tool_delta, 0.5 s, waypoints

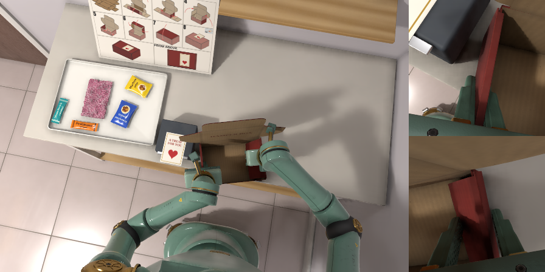R 168 1081 168, -8 99 14, 99 7 11, 38. L -15 1101 140, -4 88 48, 100 -1 10, 6. Base. Camera 1923, -1 98 22, 100 1 0

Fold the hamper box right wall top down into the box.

R500503512492537498490 L499500502500500500498 B500500500
